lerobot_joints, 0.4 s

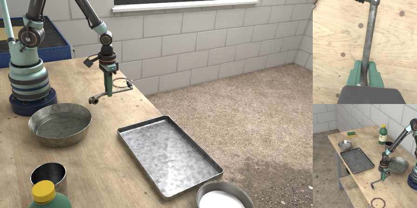R joints 23 14 135 30 -27, 278 -119 59, 0 0 -100, 7 -100 0, 13. Camera -48 -1026 619, 45 72 -54, 87 -49 7
{"j1.pos": 23.2, "j2.pos": 14.0, "j3.pos": 135.2, "j4.pos": 30.4, "j5.pos": -27.2, "grip.pos": 16}

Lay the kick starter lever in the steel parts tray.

{"j1.pos": 37.5, "j2.pos": 21.0, "j3.pos": 121.1, "j4.pos": 37.4, "j5.pos": -50.3, "grip.pos": 0}
